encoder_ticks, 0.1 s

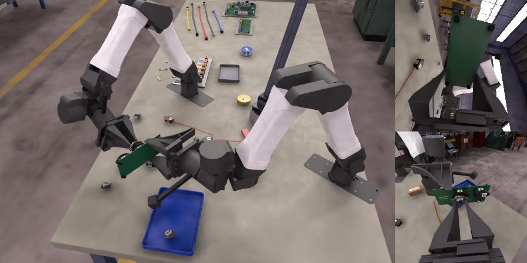R joints 3 26 105 28 21 101, 451 -104 141, 8 94 -34, 98 -2 18, 18. L joints 30 30 127 -66 30 -91, 429 -61 126, 0 -100 -1, 0 -1 100, 59. Camera 728 402 676, -53 -52 -67, -70 72 -1
2084,2341,3244,2371,2290,3200,18,2393,2395,3492,1298,2391,1008,59

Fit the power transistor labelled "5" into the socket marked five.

2089,2344,3241,2370,2290,3207,8,2393,2394,3494,1295,2392,1006,49
